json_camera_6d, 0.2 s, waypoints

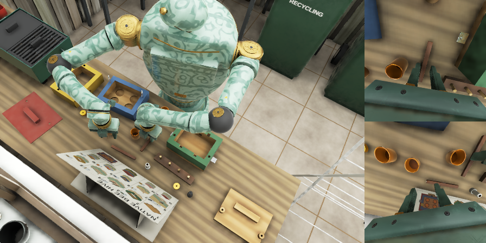R -314 58 1165, -7 47 88, 100 9 3, 46. L -149 71 1236, -6 47 88, 84 50 -21, 25. Base. Camera 1175, 7 -46 -88
{"right": {"position": [-0.314, 0.058, 1.165], "rotation": [0.067, -0.880, 0.470, 0.995, 0.091, 0.029], "gripper": 0.046}, "left": {"position": [-0.149, 0.071, 1.236], "rotation": [0.539, -0.727, 0.425, 0.840, 0.503, -0.206], "gripper": 0.025}, "base": [0.000, 0.000, 0.000]}

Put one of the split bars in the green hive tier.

{"right": {"position": [-0.314, 0.058, 1.165], "rotation": [0.067, -0.880, 0.470, 0.995, 0.091, 0.029], "gripper": 0.046}, "left": {"position": [-0.152, 0.082, 1.257], "rotation": [0.539, -0.726, 0.428, 0.840, 0.503, -0.205], "gripper": 0.025}, "base": [0.000, 0.000, 0.000]}
